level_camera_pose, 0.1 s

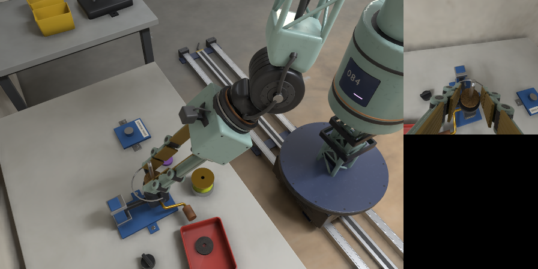R -106 632 366, -66 75 -9, -13 0 99, 45. Camera 1582, 0 80 60, 100 0 0
R474658342434575491487500599045

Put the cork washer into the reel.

R474658342434575491487500599056
